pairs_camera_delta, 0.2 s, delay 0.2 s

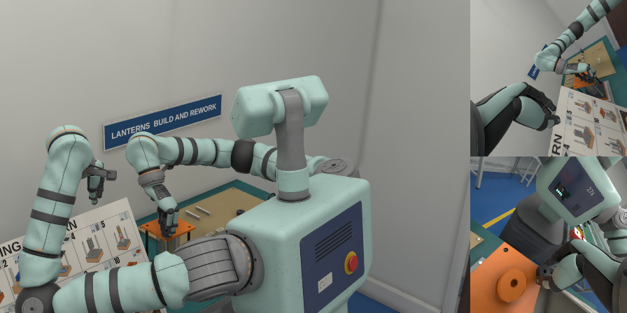R -163 177 1594, -5 92 39, 59 34 -73, 10, tips 11 23 104, 13 54 105, 6 38 53. L -295 84 1402, -4 84 54, -6 54 -84, 9, tips 13 -29 105, 18 -50 105, 4 -50 106. Base. Camera 957, 5 -92 -39

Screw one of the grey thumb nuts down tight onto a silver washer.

R: position x=+0 y=+0 z=+0 rotation rx=-0.5 ry=+12.1 rz=+4.9 grip=-10 thumb thumb_x=+7 thumb_y=+30 thumb_z=-13 index index_x=+6 index_y=-29 index_z=-14 middle middle_x=+0 middle_y=+0 middle_z=+0 | L: position x=+0 y=+0 z=+0 rotation rx=-0.1 ry=+0.0 rz=+0.1 grip=-1 index index_x=+0 index_y=+0 index_z=-1 middle middle_x=+0 middle_y=+0 middle_z=+0 | base forward=+0 left=+0 turn_left=+0.0
